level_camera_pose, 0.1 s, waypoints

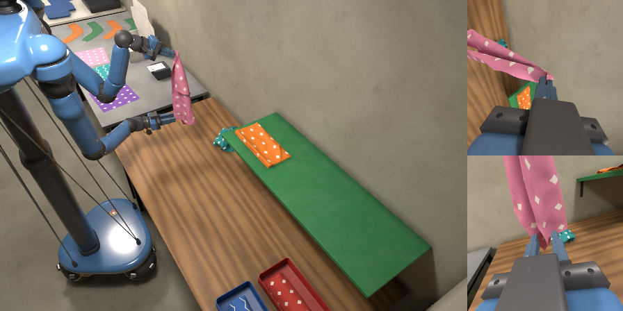R -305 1125 1374, 93 4 37, 37 3 -93, 27. L -265 752 1373, 78 49 39, 48 -87 14, 2. Base. Camera 1348, 1 72 70, 100 -2 0
R424781594593504537537503407027 L434688593578549539548413514002 B500500500

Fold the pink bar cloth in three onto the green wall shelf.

R429782596593505537537503407027 L434688594578549539547413514000
